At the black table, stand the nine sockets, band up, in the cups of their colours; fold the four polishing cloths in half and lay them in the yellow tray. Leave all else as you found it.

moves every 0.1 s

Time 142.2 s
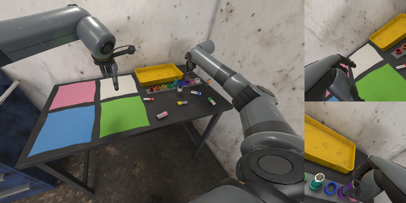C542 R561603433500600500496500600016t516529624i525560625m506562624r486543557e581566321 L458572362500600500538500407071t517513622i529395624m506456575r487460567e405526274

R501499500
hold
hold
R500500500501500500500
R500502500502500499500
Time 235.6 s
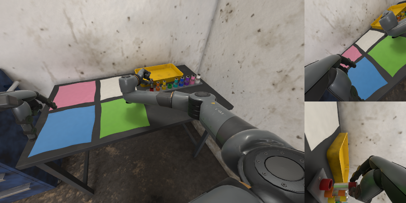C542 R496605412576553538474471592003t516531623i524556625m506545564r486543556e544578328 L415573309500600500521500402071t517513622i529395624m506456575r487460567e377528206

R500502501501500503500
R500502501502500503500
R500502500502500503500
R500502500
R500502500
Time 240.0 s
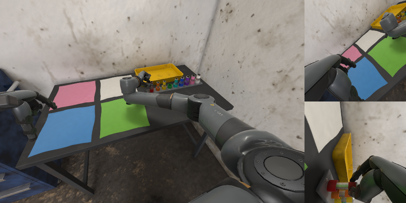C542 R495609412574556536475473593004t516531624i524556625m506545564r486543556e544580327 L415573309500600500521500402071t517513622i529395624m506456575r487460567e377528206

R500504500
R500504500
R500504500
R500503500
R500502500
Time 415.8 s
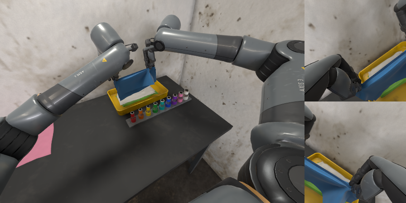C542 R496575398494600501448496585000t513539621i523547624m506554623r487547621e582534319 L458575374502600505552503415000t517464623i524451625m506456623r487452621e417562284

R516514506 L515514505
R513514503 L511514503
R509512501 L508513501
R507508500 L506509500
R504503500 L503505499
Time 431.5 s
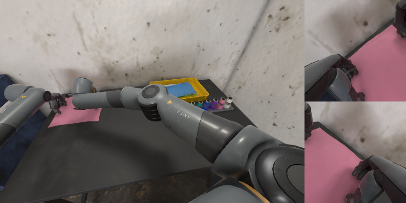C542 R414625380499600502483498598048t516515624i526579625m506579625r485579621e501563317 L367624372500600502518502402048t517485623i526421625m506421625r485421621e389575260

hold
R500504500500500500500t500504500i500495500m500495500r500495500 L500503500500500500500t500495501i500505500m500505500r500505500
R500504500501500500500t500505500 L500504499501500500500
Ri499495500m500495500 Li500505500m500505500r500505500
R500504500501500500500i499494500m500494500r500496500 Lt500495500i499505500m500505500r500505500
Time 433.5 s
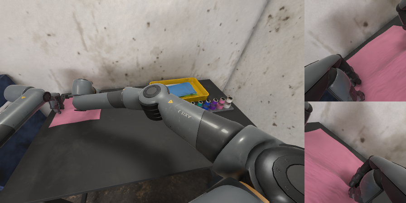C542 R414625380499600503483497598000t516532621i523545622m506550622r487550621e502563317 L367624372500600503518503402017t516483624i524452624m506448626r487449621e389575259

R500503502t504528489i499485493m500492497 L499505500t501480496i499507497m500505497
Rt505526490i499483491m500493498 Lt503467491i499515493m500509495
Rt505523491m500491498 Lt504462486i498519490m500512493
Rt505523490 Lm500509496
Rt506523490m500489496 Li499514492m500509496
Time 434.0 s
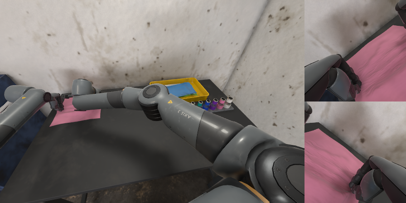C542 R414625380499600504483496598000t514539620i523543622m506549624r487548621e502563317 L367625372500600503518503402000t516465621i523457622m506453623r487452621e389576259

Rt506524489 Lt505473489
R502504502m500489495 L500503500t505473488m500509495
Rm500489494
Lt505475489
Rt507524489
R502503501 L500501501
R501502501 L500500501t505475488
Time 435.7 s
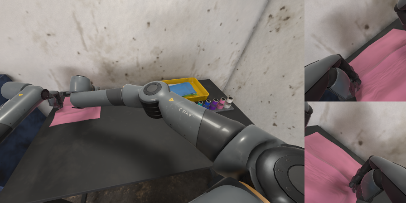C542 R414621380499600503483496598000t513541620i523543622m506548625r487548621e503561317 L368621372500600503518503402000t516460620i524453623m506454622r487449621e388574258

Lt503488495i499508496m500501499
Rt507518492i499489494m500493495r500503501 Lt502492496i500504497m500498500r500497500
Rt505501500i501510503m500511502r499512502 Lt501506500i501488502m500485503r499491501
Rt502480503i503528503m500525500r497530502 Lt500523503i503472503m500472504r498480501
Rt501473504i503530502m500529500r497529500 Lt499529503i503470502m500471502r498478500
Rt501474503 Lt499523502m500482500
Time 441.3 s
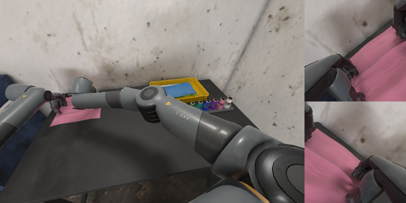C542 R414625381499600502483498598045t517516624i526574625m506579625r485575621e500563316 L368624373501600501518501402046t516486624i526424625m506423624r485425621e390575261

R500506500t500505500i500495500r500495500 Lt501500500r500505500
Ri500495500r500495500 Li500505500m500505500r500505500
Rt500506500i500495500r500495500 L499505500499500500500i500505500m500505500r500505500
Ri500495500m500499500r500495500 L500506500t501499500i500505500m500505500r500505500
R500505501t500501500i500495500r500495500 Li500505500m500505500r500505500
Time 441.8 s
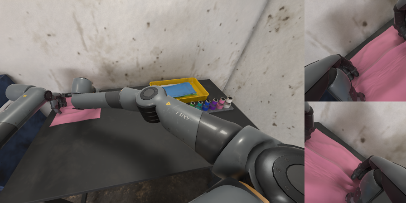C542 R414625381499600501483499598040t517517624i525567625m506580625r486567621e500563316 L368624373500600501518501402042t516486624i526428625m506427625r486433621e390575261

Ri500495500r500495500 Li499506500m500505500r500505500
Ri500495500r500495500 Li500502500m500505500r500505500
Ri500495500r500495500 Lm500505500r500505500
R500505500i499494500r500495500 Lm500506500r500505500
Ri499494500r500495500 Lm500503500r500506500
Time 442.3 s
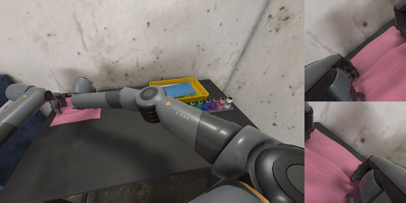C542 R414625381499600501483498599038t517516624i525561625m506579625r486560621e500563316 L368624373500600501518501402039t517486624i526430625m506431625r486440621e390575261

Ri499493499r500495500 Lt501485498i499510498m500505498r500498500
Rt501516497i499491497m500496499r500504500 Lt502471494i499516496m500508497
Rt502530493i499485494m500492499r500505500 Lt503463489i498521493m500512496r500497500
Rt504540487i499482491m500489497 L499505499t503469490i499518494m500511497r500502500
Ri499486493m500489498r500499500 Li499512496m500510498r500505500
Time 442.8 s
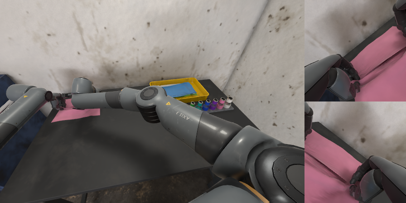C542 R414625381499600501483499598008t517536620i524550622m506571623r486562621e500563315 L368625373501600501518501402000t518459619i524444622m506442622r486440621e390575261

R500504500t503522490i499486494m500490498r500497500 Lt502484494i499513496m500508499r500505500
Rt504522491i499485494r500496500 L499504500t502483493i499515495m500508499r500505500
Rt504522491i499483494m500496500r500496500 Lt502481492i499517494m500508498r500505500
Rt504524490i498481493m500496500r500495500 Lt503479490i499518493m500509497r500505500
Rt505525489i498480492m500496500r500495500 Lt503478490i498518493m500509497r500505500
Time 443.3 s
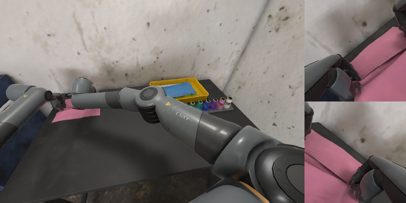C542 R413625381499600502483498598001t515538621i524549624m506562622r487556621e500563316 L368625373501600501517501402000t518460620i524446624m506447623r487448621e390575261

R500506500t505526488i498479490m500495499r500495500 Li498519492
Rt506526488r500496500 Lt503476489m500509497r500503499
Rt507526488i498479489m500496499r500497500 Li498520491m500509496r500503499
Rr500498500 Lt503475488m500509496
Rr500498500 Lt503474488m500509496
R500504501t507526488 L498505499i498520491
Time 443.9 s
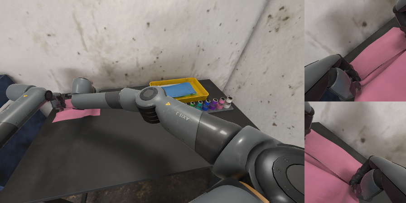C542 R413625381499600502483498598000t514541620i524549625m506558621r487551621e500564316 L368624373501600501517501402000t518461621i524446624m506448624r487452620e390575261

R500503501 L498504499m500509496
R500502501m500497500 L498503499t503473487i498521490m500510495
R500500501r500499499 L498502500
R500497501 L499500500i498521490
R500495500t507526487m500496499r500499500 L500497500
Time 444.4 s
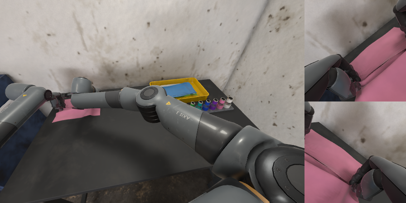C542 R414624380499600501483499599000t513542621i524550625m506558622r487549621e500563315 L369624372501600500518500402000t518461621i524447625m506449624r487453620e390575261

R500492500r500499500 L499493499
R500491500 L500491500t503472487
R500490500 L500490500i498522490
R500492499 L500492500m500510495
R500494500 L500493500t503472486
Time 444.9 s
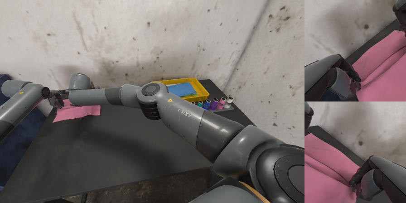C542 R414620380499600501483499599000t513542621i524550625m506558622r487549621e501561317 L368620372501600500518500402000t518461622i524447625m506450624r487453620e389574260

R500496500 L500496500t504471486i498523490m500510495
R500497500 L500497500m500510495
Lt504470485
Lt504469485i498523489m500510495
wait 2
Lt504468485m500510495
R500499500
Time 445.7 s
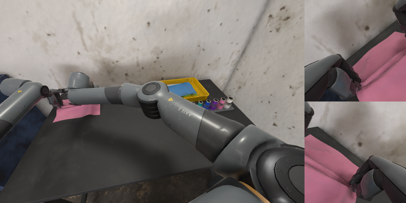C542 R414619380499600501483499599000t513542621i524550625m506558622r487549621e501560317 L368618372501600500518500402000t518462623i524448625m506452624r487453620e389573260

R500496500 L500496500
R501492500 L500492499t504468484i498524488
R501486499 L501486499
R500481499500500501500 L501482499501500500500m500511494
R500477498 L500478499
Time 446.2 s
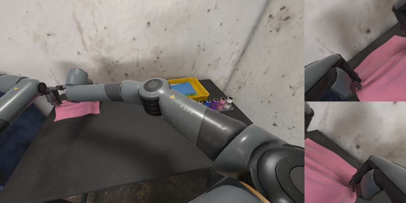C542 R414613380499600501483499599000t513542621i524550625m506558622r487549621e503558318 L368613372501600501518500402000t518462623i524448625m506452625r487453620e388571259

R501475498 L500475499501500499500
R500474498 L501473499
R500473499500500501500e504484503 L501473498
R502473498500499501500 L502474498
R504473498 L504474497500500499500
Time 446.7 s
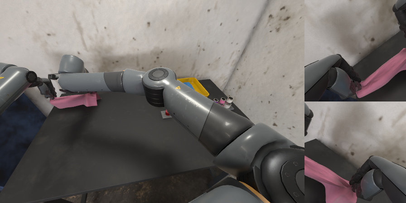C542 R414600379498600501483498598000t513542621i524550625m506558622r487549621e506550320 L369600371501600501518501402000t518462623i524448625m506452625r487453620e387567259

R508474497500499501500 L508474495501500499500
R511474495 L512475493501499499500
R517477493500498500500 L518478489500497500500e492495488
R522480492500496500500 L523481487500496500500e491495486
R525484491500495501500 L527485485500496500500
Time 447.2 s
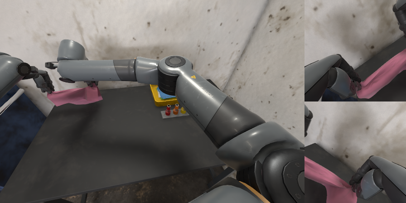C542 R421587376497600502479498598000t513542621i524550625m506558622r487549621e517544326 L376587367502600503521502402000t518462623i524448625m506452625r487453620e383564254

R527486490500496501500 L529486484500496499500
R528487490500496500500e536490509 L529487484501496499500
R527487490500496500500 L529488484501496500500
R527487490500496500500 L530488484500497499500
R527488490500496500500m500496498 L529488484500497499500
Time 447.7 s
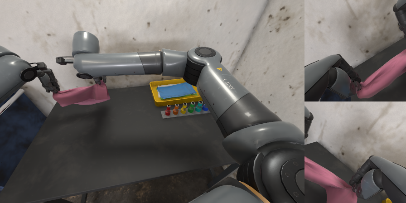C542 R434581371495600502473497596000t513542621i524550625m506558623r487549621e536541331 L390581359502600505528504404000t518462623i524448625m506452625r487453620e380564248

R526489491500496500500 L527489486500496499500
R523490492500497500500 L524490487500497500500
R517492494500498500500 L518492490500498500500
R513494495500498500500 L513494492
R507497497 L507497496499499500500
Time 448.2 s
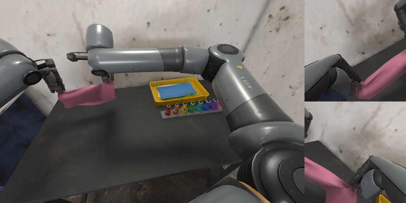C542 R446575367494600502467496594000t513542621i524550625m506558622r487549621e549539331 L403576352503600505533504406000t518462623i524448625m506452625r487453620e379563247

L503499499
hold
hold
R500499500
hold
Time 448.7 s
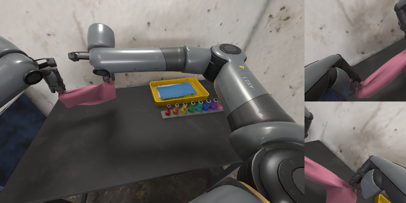C542 R447575367495600502466496594000t513542621i524550625m506558622r487549621e549539331 L404575351503600505534503406000t518462623i524448625m506452625r487453620e379563248

hold
R500499500
hold
hold
hold
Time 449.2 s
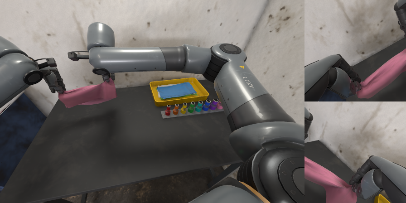C542 R447575367495600502467496594000t513542621i524550625m506558622r487549621e549539331 L404575351503600505533503406000t518462623i524448625m506452625r487453620e379563248

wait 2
B501500497
B502500487
B505500470
R502500502 L502500501 B509500451
R504500503 L503500502500500500500 B512499439
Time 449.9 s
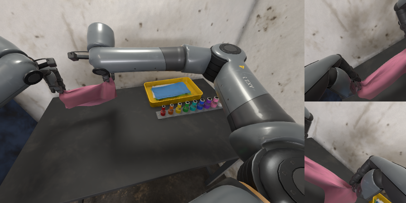C542 R447575367495600502467496594000t513542621i524550625m506558622r487549621e552539331 L404575352503600505533504406000t518462623i524448625m506452625r487453620e380563251

L503500503 B513499432
B512499432
B512499436
B510499444
B508499457
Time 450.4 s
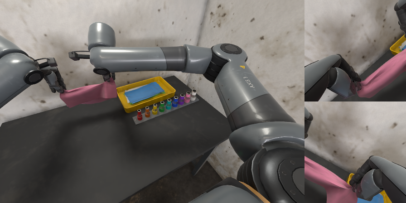C542 R447575367494600502467496594000t513542621i524550625m506558622r487549621e550539331 L404575352503600505534504406000t518462623i524448625m506452625r487453620e379563248

L499500499 B505500474
R498499498
R497499497 L497499497
hold
hold
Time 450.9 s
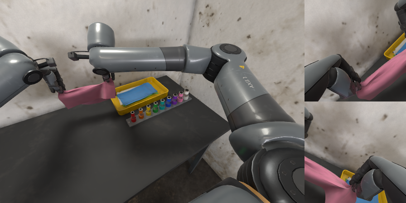C542 R447575367495600502466496594000t513542621i524550625m506558622r487549621e550539332 L404575351503600505534504406000t518462623i524448625m506452624r487453620e379563248

hold
hold
hold
L500500499
hold
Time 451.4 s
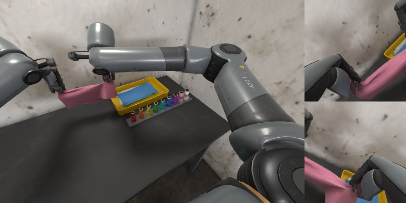C542 R447575367495600502467496594000t513542621i524550625m506558622r487549621e549539331 L404575351503600505534504406000t518462623i524448625m506452624r487453620e379563247

hold
hold
hold
hold
hold
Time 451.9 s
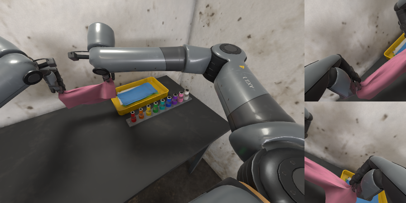C542 R447575367495600502467496594000t513542621i524550625m506558622r487549621e549539331 L404575351503600505534504406000t518462623i524448625m506452624r487453620e379563247

hold
hold
R506500503500499500500 L506499502500499500500
R512499507500498500500 L513499504500498500500
R519499511500497500500 L522499507500497500500
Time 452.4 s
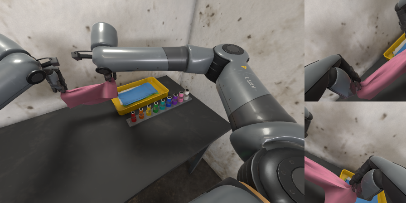C542 R449575368495600502465496594000t513542621i524550625m506558622r487549621e552539331 L407575352503600505535503406000t518462623i524448625m506452624r487453620e380563249

R525499514500497500500 L527498509500497500500
R530499517500496500500 L533498511500496500500
R533499519500495500500 L536498512500495500500
R534499519500495500500e530498492 L538499513500495500500
R534499520500495500500e528497491 L537499513500495501500
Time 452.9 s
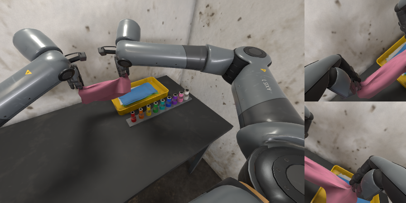C542 R463575376495600502459496591000t513542621i524550625m506558622r487549621e566540328 L422574357503600505541503409000t518462623i524448625m506452624r487453620e388563262

R534499520500495500500e526499491 L537499513500495501500
R533500520500495500500e523499491 L536500514500495500500
R532502519 L535502515
R532503519500498500500 L533503515501498500500
R531503519500498500500 L533504515501498500500
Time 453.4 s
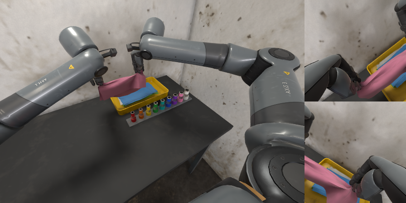C542 R481575387495600501452496588000t513542621i524550625m506558622r487549621e578539323 L441575365502600505548503412000t518462623i524448625m506452624r487453620e400561275

R531504518500498500500 L533505515500497500500e525495518
R532506518500498500500 L533505516e526494517
R531508517500498500500 L532507515501498500500t504468484e526495516
R525510514500498500500 L527511512
R520513511 L520513509
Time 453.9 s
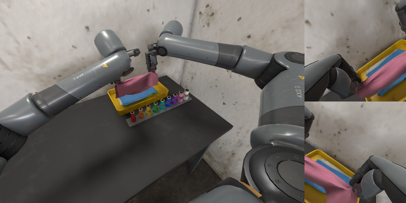C542 R498579397494600500448497585000t513542621i524550625m506558622r487549621e585540319 L460579373502600505552504415000t518462623i524448625m506452624r487453620e413559283

R513515507 L513515505
R507515503 L507515502500499500500
R504512501 L504513501
R504509500 L503510501
R503505500 L503505500
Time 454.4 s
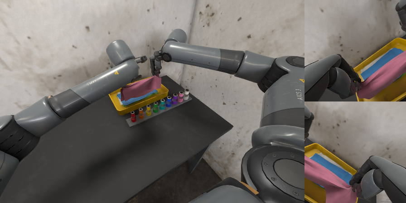C542 R503586399495600500448497585000t513542621i524550625m506558622r487549621e588542318 L464586375502600505553503415000t518462623i524448625m506452624r487453620e417562285

hold
hold
hold
hold
hold
R499500500 L499500499
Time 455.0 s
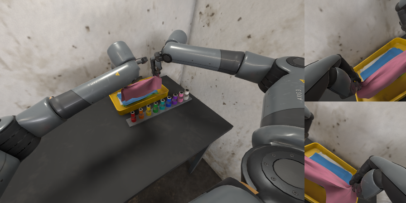C542 R503587399494600501448497585000t513542621i524550625m506558622r487549621e588543318 L465586375502600505553503415000t518462623i524448625m506452624r487453620e418562285

R498500499
hold
hold
R500500500 L500500500
hold
hold
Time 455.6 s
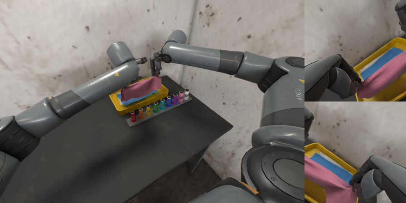C542 R503587399494600501448497585000t513542621i524550625m506558622r487549621e587543318 L464587375502600505553503415000t518462623i524448625m506452624r487453620e417562285

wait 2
R500503500 L500502500
R500506501 L500506500
R500509501 L499510501
R499511501 L499512502
R498514502 L499514503
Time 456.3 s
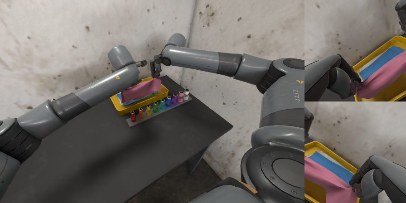C542 R503590399494600500448497585000t513542621i524550625m506558622r487549621e587544319 L464590375502600505553503415000t518462623i524448625m506452624r487453620e417564284

R498515503501499500500 L498515503
R497515506 L496515505501501500500
R496515508501500501500 L495514508
R493513510 L493514510501500500500
R493513511e489504507 L493513511
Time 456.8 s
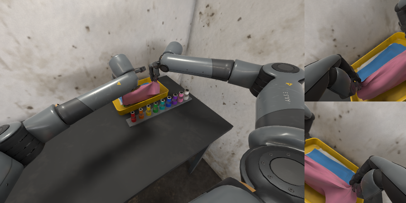C542 R501598403494600502447495585000t513542621i524550625m506558622r487549621e585548321 L462598379502600506552504415000t518462623i524448625m506452624r487453620e418567284

R493512512501500500500 L493512512501500501500e503500501
R492511512502500501500 L492512512e503498501
R492512512 L492511512502500501500
R493513513 L492512512
R492513514501500501500 L491512513
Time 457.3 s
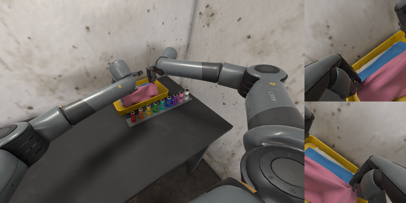C542 R497604409493600503447494585000t513542621i524550625m506558622r487549621e578551325 L459604385500600508552506415000t518462623i524448625m506452624r487453620e420568285

R491512514 L490512514501500500500
R491512513 L491511514
R491510513502500500500 L491511514502500501500
R492511514502501501500 L491511513
R492512514 L492511513
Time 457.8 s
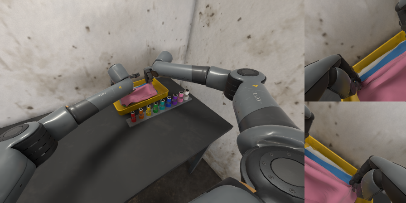C542 R492611417492600505447491585000t513542621i524550625m506558622r487549621e570556328 L453611393500600509552508415000t518462623i524448625m506452624r487453620e425569286

R492510512501500501500 L492510512501500501500
R493508510 L493509511502500501500
R496506508502500500500 L495506508
R496505506 L497504505
L498502503
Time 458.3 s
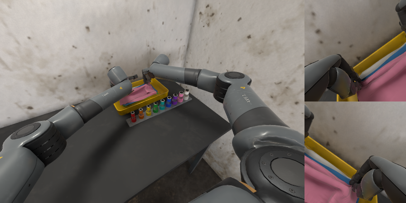C542 R489616422491599507447490584000t513542621i524550625m506558622r487549621e563559330 L450616398499599511552510415000t518462623i524448625m506452624r487453620e429570287

hold
hold
L500499499
hold
R500500500t508525488m500497499 Li498524489m500509495
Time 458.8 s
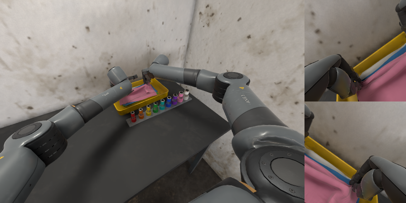C542 R488616422491599507447489584000t513542621i524550625m506558622r487549621e563559330 L450616399499599511552510415000t518462623i524448625m506452624r487453620e430570287

Rt506513494i499490495m500502500r499507501 Lt502480492i499513495m500500498r499492502
Rt505491501i501512501m500513502r498518502 Lt500504499i501491500m500485501r499483502
Rt504474503i503527501m500519502r497529501 Lt499521501i502474501m500468503r498474501
Rt505470504i503529500r498520500 Lt499526501i503474499m500473501
Rt501477502i502520499m500510501r499510499 Li502483499m500485499r499489499
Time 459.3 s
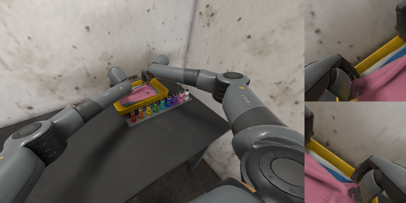C542 R488616423491599507447489584034t517523623i526572626m506575624r485574622e563559330 L450616399499599511552510415033t517477624i526428626m506427627r485429622e430570287

Rt500491500r499506499 Lt500509500i501492499m500494498r499492499
Ri500501500m500502500 Lt500502500
Lt500499500i500498500
Rt500501500
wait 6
R500499500 L500499500
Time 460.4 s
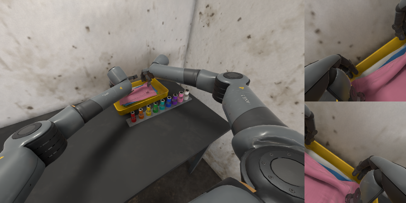C542 R488616422491599507447489584048t517515623i526579625m506579625r484580621e563559330 L450616399499599511552510415048t517485624i526421625m506421625r485421621e430570287

R500495499499500500500 L500495499
R501490498 L501490498
R502484496499500500500 L501484496499499500500
R504480494498500500500 L502480493498499499500
R508479490497500499500 L506479488498500499500e487491499
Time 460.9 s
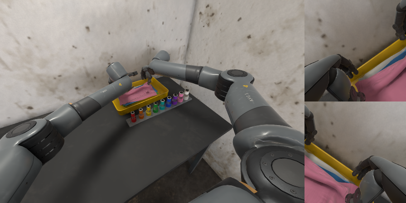C542 R489611421491599505447491585048t517515623i526579625m506579625r484580621e565557329 L450611398499599510553509415048t517485624i526421625m506421625r485421621e428568287

R510478486498500498500 L508480484497500499500
R510480485498500498500 L507481484497500499500
R510483487498500499500 L507483486498500498500
R508487490498500499500 L506487488
R505491493 L504491492498500499500
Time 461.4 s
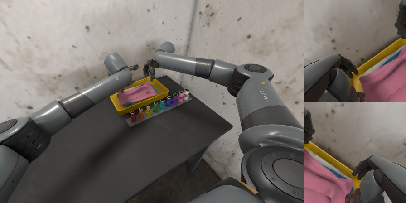C542 R495600414494600501448495585048t517515623i526579625m506579625r484580621e573551327 L454600389501600507553505415048t517485624i526421625m506421625r485421621e421565286

R502495496499500500500 L502495496
hold
hold
hold
R499500500500497499500t500503500i500497500m500497500r500497500 L499498498t500502500i500498500m500498500r500497500
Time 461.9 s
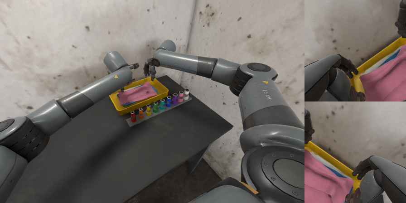C542 R495599413494600501448496585048t517515623i526579625m506579625r484580621e574550326 L455599388502600505553503415048t517485624i526421625m506421625r485421621e421564286

R499501499501494499500t500505500i500495500m500495500r500495500 L499496495t500508500i501493500m500493500r499492500
R499502498502491499500i500495500m500495500r500495500 L498495493t500513500i501487500m500487500r499487500
R499503497502488499500i500498500m500499500r500496500e501497499 L497494491t500514500i501487500m500487500r499487500
R498503497502486498500t500510499i500494499m500497500 L497492489
R497503496502484498500t499500500i500498500m500499500 L497491488
